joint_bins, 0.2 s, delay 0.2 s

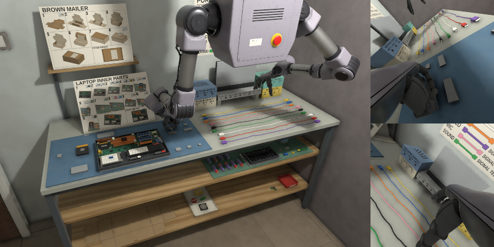R joints -37 43 125 26 -44 13, 320 -370 173, 0 0 -100, 97 25 0, 96, tips 15 -12 123, 26 105 124, 5 106 125, -16 106 122, -40 102 103. L joints -3 6 87 43 -77 -83, 360 212 10, 0 0 -100, -24 97 0, 0, tips 15 -35 108, 22 -56 109, 5 -43 66, -12 -41 58, -27 -38 54. Torso joints 628. Base. Camera -858 607 814, 80 -32 -52, -37 -93 0

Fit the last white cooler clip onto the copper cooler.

128 128 128 128 128 128 255 128 128 128 128 128 128 128 128 128 128 128 128 128 128 128 127 128 134 128 125 131 0 128 128 128 128 128 128 128 128 128 128 128 128 128 127 127 128 128 128 128
